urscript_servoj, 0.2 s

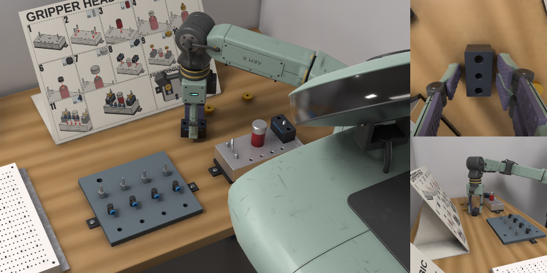R joints 55 98 -84 96 -82 95 -19, 751 -58 32, 0 0 -100, 87 -49 0, 45. Torso joints 618. Base. Camera -271 483 1070, 64 -36 -68, -47 -88 3
servoj([0.9536, 1.7063, -1.4615, 1.6681, -1.4267, 1.6655, -0.3314])
rq_move(160)
set_torso([0.618])
set_base([0.000, 0.000, 0.0000])

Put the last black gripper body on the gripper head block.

servoj([0.9536, 1.7070, -1.4603, 1.6680, -1.4261, 1.6666, -0.3357])
set_base([0.000, 0.000, -0.0001])
